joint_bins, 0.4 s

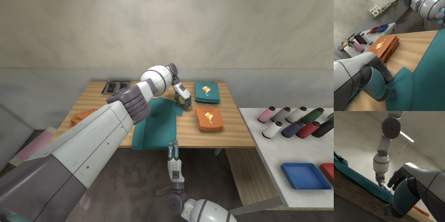R joints 20 27 -60 98 -113 -72 119, 522 -32 -5, 98 -1 -18, 18 0 98, 56, tips 21 20 153, 30 96 155, 6 96 155. L joints 91 -6 -67 18 97 -85 -104, 825 -104 22, -1 -1 -100, 52 85 -1, 16, tips 22 -38 153, 30 -75 155, 6 -74 155. Torso joints 488. Base. Head 0 48. Camera 189 0 672, 67 0 -74, 0 -100 0

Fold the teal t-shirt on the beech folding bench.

128 128 128 128 128 128 128 120 128 128 128 128 128 128 128 128 128 131 122 129 113 128 126 120 0 128 124 128 128 135 128 128 134 128 128 128 128 128 128 128
